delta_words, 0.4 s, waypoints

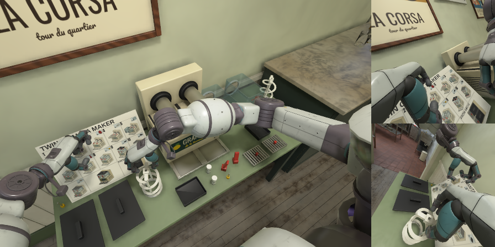R -178 673 356, 0 100 0, -99 0 -13, 46, tips 21 25 153, 30 91 154, 6 91 154. L -390 606 389, 17 86 49, -3 50 -87, 28, tips 24 -24 133, 25 -92 135, 8 -54 92. Base. Camera 869, -2 75 66, 100 2 0

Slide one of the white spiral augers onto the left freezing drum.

R down 16 tipaway 0 close 1t500500500i500500500m500500500 L right 0 open 1t500500500i500500500m500500500 B500500500
